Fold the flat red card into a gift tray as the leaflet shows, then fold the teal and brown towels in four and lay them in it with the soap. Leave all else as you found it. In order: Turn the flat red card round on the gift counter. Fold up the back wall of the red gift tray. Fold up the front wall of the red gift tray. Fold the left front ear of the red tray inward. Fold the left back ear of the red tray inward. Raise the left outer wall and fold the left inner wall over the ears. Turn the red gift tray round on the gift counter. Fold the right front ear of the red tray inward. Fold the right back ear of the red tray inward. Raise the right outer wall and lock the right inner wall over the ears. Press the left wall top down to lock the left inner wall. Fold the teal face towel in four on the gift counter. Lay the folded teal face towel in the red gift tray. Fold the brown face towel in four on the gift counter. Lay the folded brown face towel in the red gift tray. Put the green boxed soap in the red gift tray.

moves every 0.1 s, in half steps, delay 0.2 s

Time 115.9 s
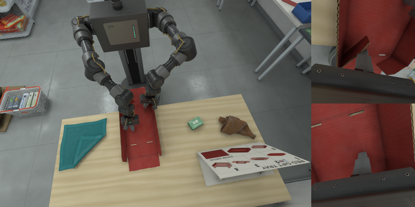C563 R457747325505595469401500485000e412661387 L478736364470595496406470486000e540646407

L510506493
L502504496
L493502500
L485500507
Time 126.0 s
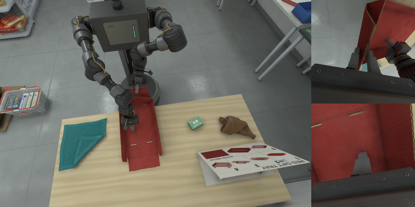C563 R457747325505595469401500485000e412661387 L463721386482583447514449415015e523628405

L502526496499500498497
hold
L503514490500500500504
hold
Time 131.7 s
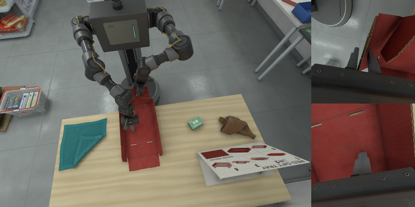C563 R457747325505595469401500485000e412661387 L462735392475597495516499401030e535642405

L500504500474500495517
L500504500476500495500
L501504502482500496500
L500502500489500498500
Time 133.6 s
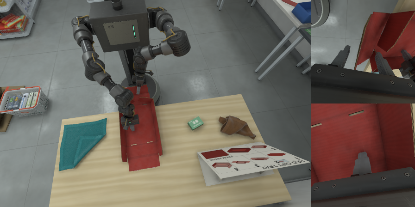C563 R457747325505595469401500485000e412662387 L463728395479592467515469406065e529634405

L501472527503502500500
L498480534506502501500
L495486539507500502500e486472505
L492490542508500501500
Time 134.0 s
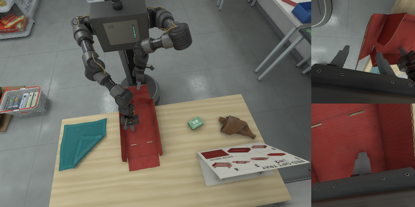C563 R457747325505595469401500485000e412662387 L465721400479592467515470406068e530626408

L490496540507502500500
L493504533506502501500
L495514524
L498524514503500500500
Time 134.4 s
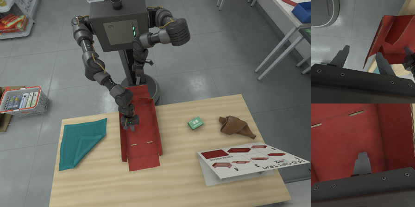C563 R457747325505595469401500485000e412661387 L463718410478594472514475404068e525621408

L500534503
L500540497
L500542497
L502540496
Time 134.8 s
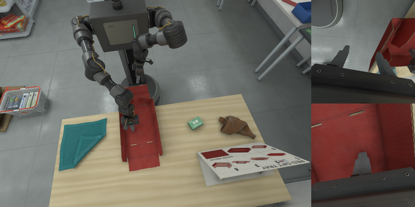C563 R457747325505595469401500485000e412661387 L462722414478594473514476404068e523625406

L503526485
L505512474
L505506471
L505504471
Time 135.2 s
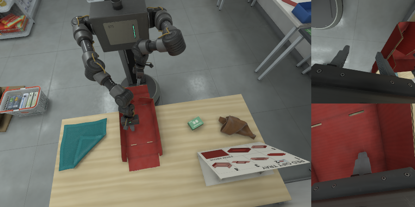C563 R457747325505595469401500485000e412661387 L463730413478594473514476404068e523633404

L506504468
L506504468
L504498469
L505490466
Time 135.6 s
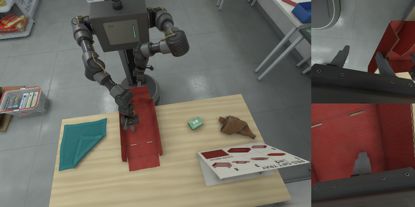C563 R457747325505595469401500485000e412661387 L464730407478594473514476404068e528635404

L505488464503498500500e522488509
L507486460504500502500e524488512
L506488458506500501500
L507490457506500501500
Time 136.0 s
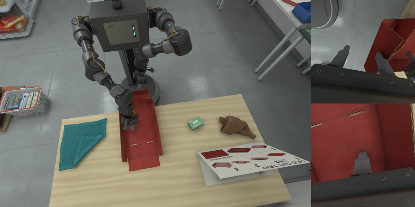C563 R457747325505595469401500485000e412661387 L464728401478594474515477404068e532634406

L507494457507500502500
L507498460508500501500
L504500472
L500502487503500500500
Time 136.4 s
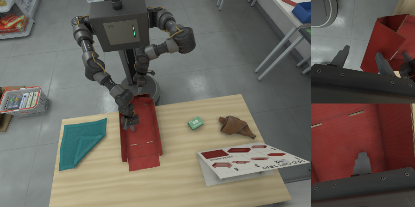C563 R457747325505595469401500485000e412661387 L466725393477595477514480403068e537633408

hold
hold
L503504480506500501500
L506504465508500501500
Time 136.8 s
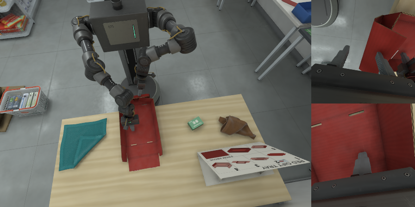C563 R457747325505595469401500485000e412661387 L466725390477595479515482403068e538633408

L506506458510500503500
L507508460511500502500
L507510462511500502500
L505514466511500502500
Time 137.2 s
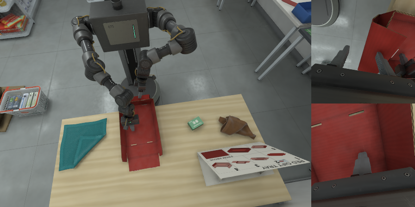C563 R457747325505595469401500485000e412661387 L467725384476596484515487402068e538635408

L504518469511500502500
L504520472511500502500e487512493
L502518483e492504496
hold
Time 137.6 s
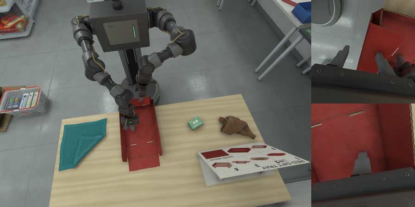C563 R457747325505595469401500485000e412661387 L468726377475596490515493401068e538637407

hold
hold
L500516497508500501500
L500520493511500502500
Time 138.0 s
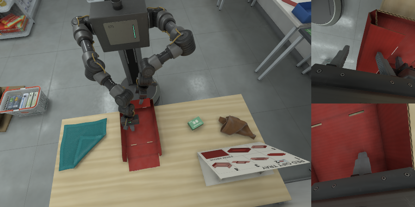C563 R457747325505595469401500485000e412662387 L468727375475597491515495401069e537636407

L501524494
L499526496
L500526500
L498528504
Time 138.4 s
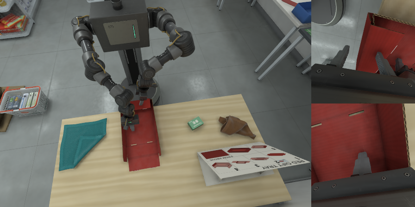C563 R457747325505595469401500485000e412662387 L469728374475597494515498401069e536638406

L498534504
L499538506
hold
hold
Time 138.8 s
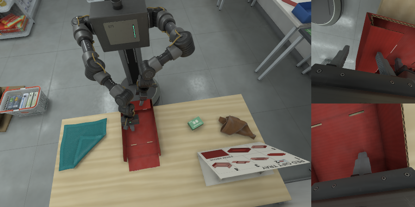C563 R457747325505595468401500485000e412662387 L469729373475596492516496401069e536638406

hold
L500526503
L499516498
L500510497506502501500
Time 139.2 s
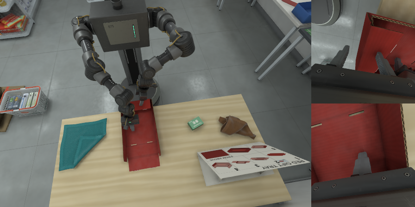C563 R457747325505595468401500485000e412662387 L469729374475596491516495401069e536639406

L499506498497500500494
L499506496489500498500
L500508490480500497488
L500512490475502497500
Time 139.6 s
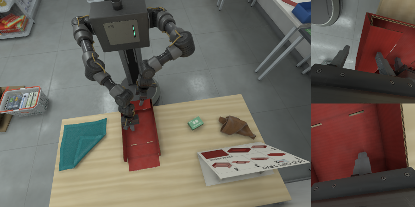C563 R457747325505595469401500485000e412662387 L469729374476596489515493401068e536638406

L501512492475502497494
L501512492474500495500
L500512490474500495494
L502510489474500495500e492504496
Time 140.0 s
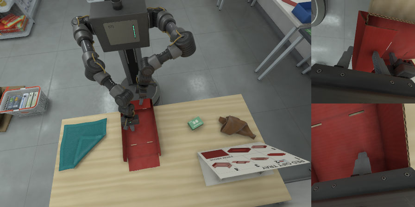C563 R457747325505595469401500485000e412661387 L469729372478593471514474405050e537638407

L501510492475500497500e492504496
L501506494474500495500
L500502497474500495500
L502500499471500495500
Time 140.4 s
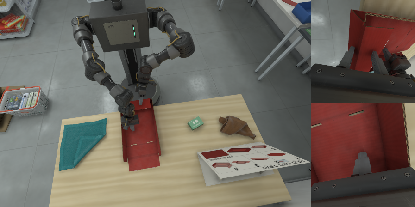C563 R457747325505595469401500485000e412661387 L469730371481586452514454412045e536639406

L500500500469500496500
L500498500468500494500
L500498500468500494500
L500498500468500494500
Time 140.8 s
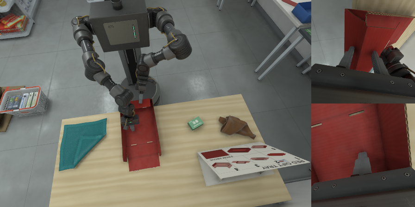C563 R457747325505595469401500485000e412661387 L469729371484574435512436424045e531640404

L499498498471500495500e408508482
L498498497480502497500
L498500497492502499500
hold
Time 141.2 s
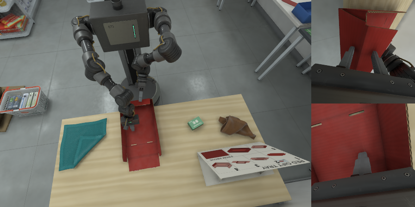C563 R457747325505595469401500485000e412661387 L469728372486558420509420440044e517642401

hold
L501506492510498500500
L502510489520498503500
L503510488526500505500
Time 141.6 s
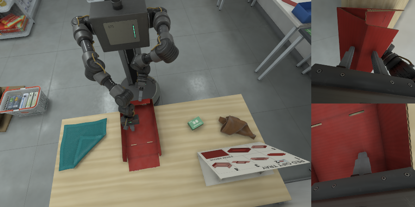C563 R457747325505595469401500485000e412661387 L469728372487559420509421440045e515642401

L503510490528502507500e568490516
L503508490529502505500e552488516
L501508492528500504500
L501510492526500505500
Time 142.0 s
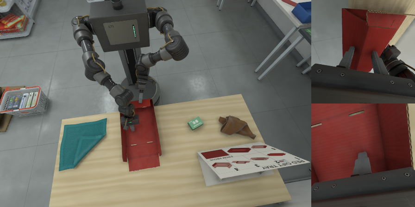C563 R457747325505595469401500485000e412661387 L469729371485571432511432427044e527641403

L501512492529500505500
L500514490529500505500
L502520489529500505500
L502524489532500506500
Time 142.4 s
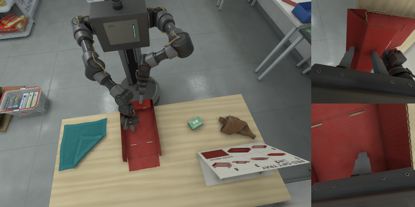C563 R457747325505595468401500485000e412662387 L469729371482584449513450414044e535639406

L502528486531500504500
L502530486522500503500
hold
hold
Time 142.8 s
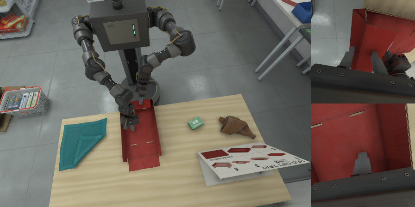C563 R457747325505595468401500485000e412662387 L469728371480590462514464408043e537638406

hold
R500520500503498500500 L502530489497500500500
R500520500500498500500 L502528489486500498500e494512495
L502524489482500496500
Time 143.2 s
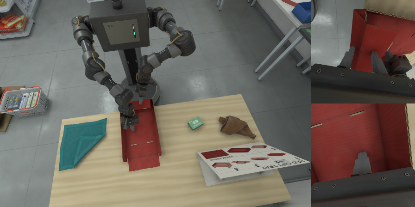C563 R457747325505594467401500485000e412662387 L469729371480590461514463408043e537638406

R498520501500500500500 L501520492483502498500
R498520501500500500500 L500518493483502498500
R498520501500500500500 L499514496482500496500
R498520501497500500500 L500512497481500495500
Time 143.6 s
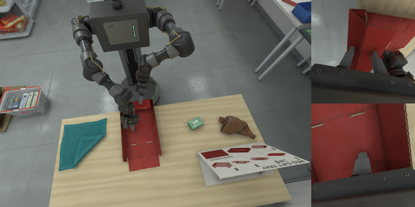C563 R457747325505593465401500485000e409661386 L469729371482583447513448415044e535639406

L499508498480500497500
R498518501497500500500 L498506501480500497500
L498504501479500496500
R498518501499500498500 L498504501479502496500
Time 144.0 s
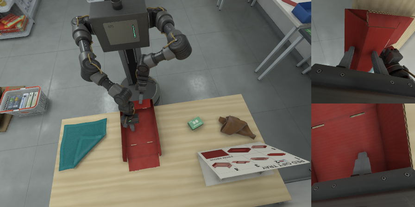C563 R457747325506592461401500485000e407660385 L469730371484573434512435425045e530641404

R498518501497500500500 L498502501478502497500e453506488
L501502502478500497500
R500518500500498500500 L498502501479500496500
R498518501500498500500 L497502500488500497500
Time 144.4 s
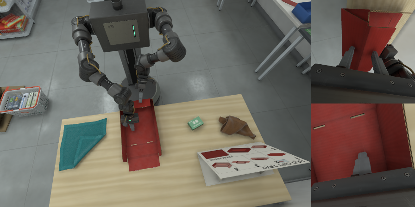C563 R457747325506591458401500485000e405660384 L469729372485563424510424435045e523642402

hold
hold
hold
R500520497 L502504493500500500500
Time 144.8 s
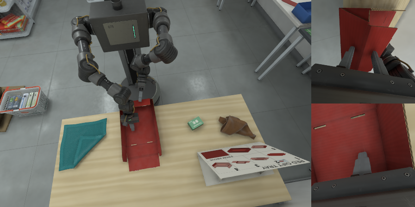C563 R457747325507590457401500484000e404660384 L469729372486557419509419442044e512643400

R501520492 L502504489
R502520486 L504504482
R503520480 L505504476
R503520475 L505504474
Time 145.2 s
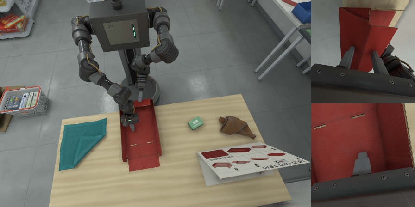C563 R457747324507590458401500484000e405660384 L469729371486557419509419442045e515644400

R502520473 L505504474
R502520473 L505504474
R502520473 L504504472
R502520476 L502504476
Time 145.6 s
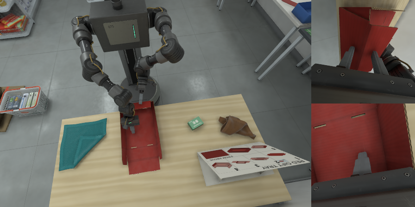C563 R458747320507590458401500484000e408662385 L470729367487557419509419442044e521644401

R501520482 L503504480
R502520486 L502504486
L502504489
R500520493
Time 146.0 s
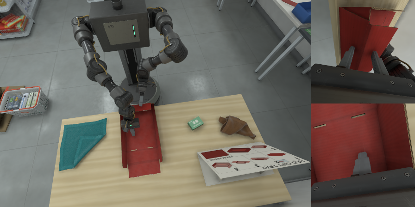C563 R458747316507591458401500484000e414664388 L470729363486557419509419442045e526645402

hold
hold
L501506494
L501510494
L501512494
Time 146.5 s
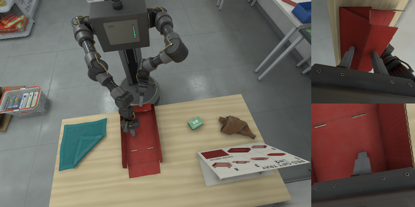C563 R458747316507591458401500484000e415665388 L470729363486557419509419442044e527645402

hold
L502510496
hold
hold
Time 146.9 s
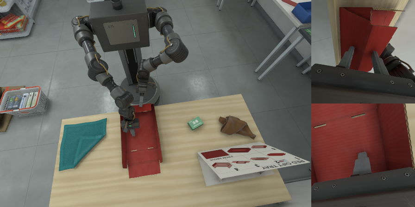C563 R458747316507591458401500484000e415665388 L470730363486557419509419442045e527645402

hold
R500520497 L501512494
R499516498 L501514494
R499500498
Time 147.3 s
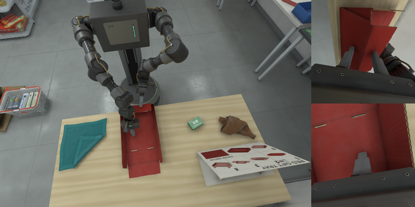C563 R458747316507591458401500484000e415665388 L470730363486556419509419442045e527645402

R499480498
R500462497 L500510497
R500452503
R496452505
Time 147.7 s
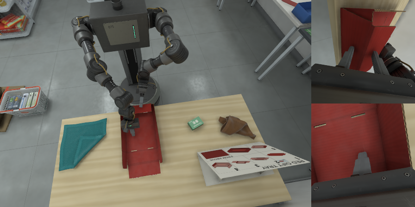C563 R458744316507591458401500484000e413661387 L470731362486557419509419442046e527646402

R493456508502500499540
R491458512507502492540
R488458517509502486540
R483458523511502482540
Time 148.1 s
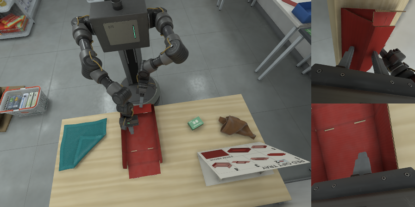C563 R457735317507591458401500484000e409655386 L470731362486556419509419442046e527646402

R479456526513500480540e424462483
R479456526514500482540
R479458526514500482536
R479462529513502480500
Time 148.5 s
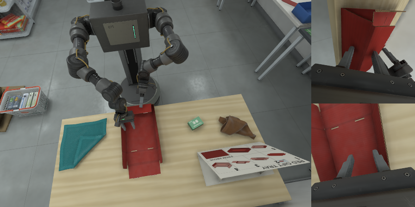C563 R454724322519592466402515486064e391645382 L470731362486556419509419442046e527646402

R478470534513502480500
R476482541515500481500
R475492547515500481500
R474502552514500479500
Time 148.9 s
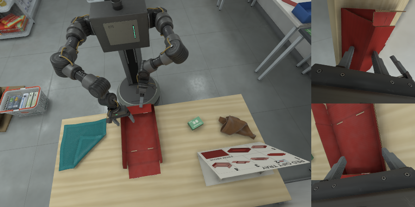C563 R450717328530591472405528489092e378643381 L470731362486556419509419442046e527646402

R474508555514500479500
R476512551514502479500
R480514546513502480500
R487520535509500488500
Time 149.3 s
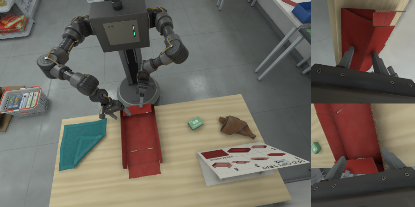C563 R444716339544588481410543493092e360647382 L470731362486556419509419442046e527646402

R492528526
R499534518
R501536512
R501536512
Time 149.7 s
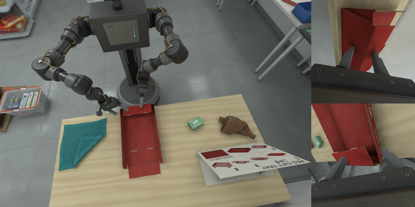C563 R441720348552584486414552496092e350653383 L470731362487556419509419442046e527646402

R501532512
R500522507
hold
hold
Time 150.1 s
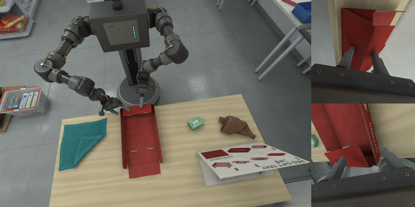C563 R441728351552585486414552496092e350658384 L470731362486556419509419442046e527646402

R500500497
R502500499500500500493
R506502498500502500500
R512502499500502503500
R514502499501502504500e522488493
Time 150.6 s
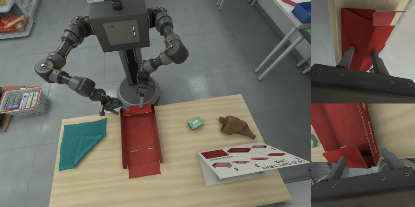C563 R442729351552585486414552496086e350659384 L470731362486556419509419442046e527646402

R514502499501504504500
R512504499500504503500
R512504499500504503500
R513504500501504504500
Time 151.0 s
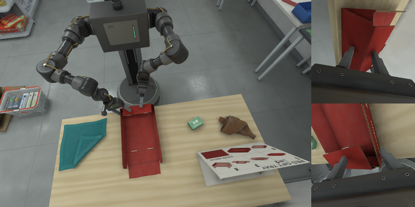C563 R444729351549586485413549498085e353657383 L470731362486556419509419442046e527646402

R514502499501502504500
R517502499501502504500
R514502499500504503500
R510504500501502504500
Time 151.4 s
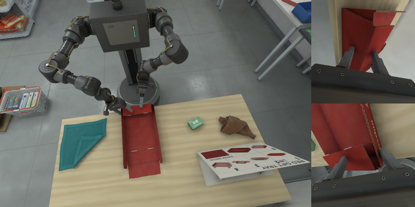C563 R447729350546587484412547500086e357657382 L470731362486557419509419442045e527646402

R504504499501502504500 L498504501
R502504499500502507500
R499504498500500507500 L498504504
hold
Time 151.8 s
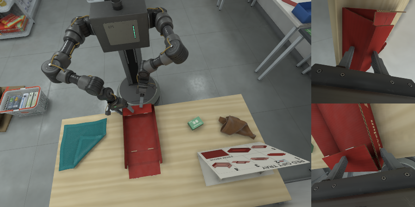C563 R448730350542589484410543502085e361656381 L470731362487557419509419442045e527646402

hold
R500502500 L498504501
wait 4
R500504500
hold
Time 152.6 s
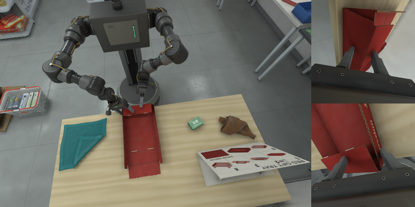C563 R448730350540590484409541502086e363655381 L470731362487557419509419442045e527646402

hold
hold
R500502500500500503496
R500504500501500504500
R500504500500500507500
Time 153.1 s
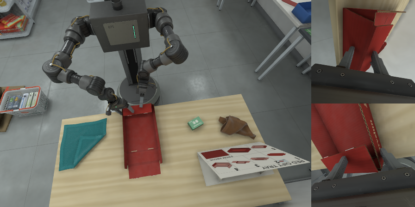C563 R448731350540590484409541502086e364655381 L470731362487557419509419442045e527647402

R497506500500502507500
R497506500500502510500
R499506498501500512500
R500508500501500512496
